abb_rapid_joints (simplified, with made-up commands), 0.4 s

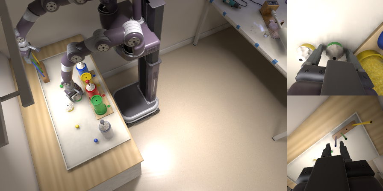R joints -1 73 2 52 -8 43 33, 658 -200 1064, 19 -9 -98, -44 -90 0, 31. L joints -16 96 3 60 0 22 -54, 489 66 830, 0 0 -100, -94 -34 0, 79. Torso joints 941. Base. Camera 362 883 2101, -22 -42 -88, -89 46 0
T_ROB_R: MoveAbsJ [-1.0,73.0,2.0,51.6,-8.3,42.7,32.6], v10, fine, tool0;
T_ROB_R: g_MoveTo 30.7;
T_ROB_L: MoveAbsJ [-16.1,95.5,2.6,59.6,-0.3,22.4,-54.1], v10, fine, tool0;
T_ROB_L: g_MoveTo 78.6;
Set_torso [941.3];
Set_base [0.0,0.0,0.0];

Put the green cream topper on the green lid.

T_ROB_L: MoveAbsJ [-16.1,95.7,2.5,59.5,-0.3,22.6,-54.1], v10, fine, tool0;
T_ROB_L: g_MoveTo 53.6;
